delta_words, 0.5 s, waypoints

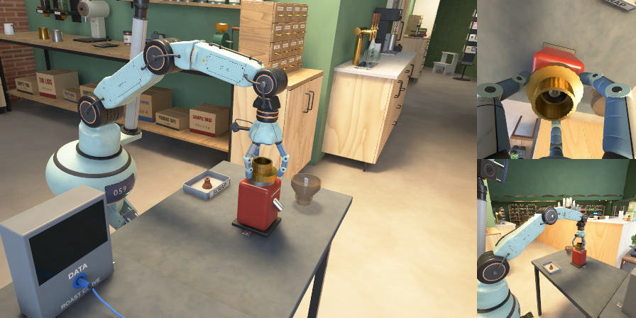R 92 441 936, -1 100 0, 71 1 70, 84, tips 0 -53 147, 42 23 146, -44 24 147. Base. Camera 626, 2 40 91, 100 -5 0

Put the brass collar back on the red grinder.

R right 2 near 2 cw 62 close 15t500521497i470485491m532483491 B500500500
